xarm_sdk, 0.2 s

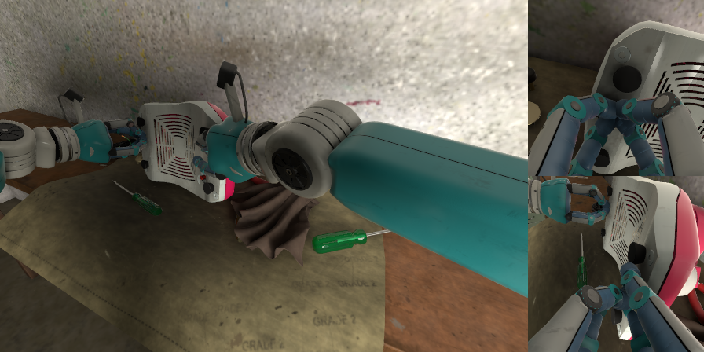R 437 277 155, 35 87 -34, 57 -49 -66, 0, tips 0 11 113, 15 0 130, 0 15 130, -18 0 130. L 507 508 106, 95 -20 -23, 12 -42 90, 0, tips 0 7 118, 5 0 118, 0 -7 118, -6 0 118. Head 26 31. Camera 152 40 327, 77 37 -52, 44 -90 0
right.set_servo_cartesian([437.4, 277.1, 155.2, -117.3, -42.0, -3.0])
right.set_gripper_position(0)
right.move_thumb(0.0, 10.6, 113.3)
right.move_index(15.0, 0.0, 130.3)
right.move_middle(0.0, 15.3, 130.2)
right.move_ring(-17.7, 0.0, 130.3)
left.set_servo_cartesian([506.5, 508.0, 106.4, 104.2, -22.0, 72.5])
left.set_gripper_position(0)
left.move_thumb(0.0, 6.8, 117.8)
left.move_index(5.4, 0.0, 118.2)
left.move_middle(0.0, -6.6, 118.4)
left.move_ring(-5.6, 0.0, 118.3)
head.move(26.0, 31.5)

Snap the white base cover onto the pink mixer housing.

right.set_servo_cartesian([440.0, 278.5, 154.3, -117.1, -42.0, -3.1])
right.move_thumb(0.0, 15.9, 108.5)
right.move_index(23.0, 0.0, 130.3)
right.move_middle(0.0, 12.3, 129.2)
right.move_ring(-17.8, 0.0, 130.3)
left.set_servo_cartesian([518.4, 501.6, 104.4, 104.2, -21.7, 71.9])
left.move_thumb(0.0, -3.0, 112.9)
left.move_index(-11.5, 0.0, 107.3)
left.move_middle(0.0, 12.3, 106.4)
left.move_ring(11.1, 0.0, 107.3)
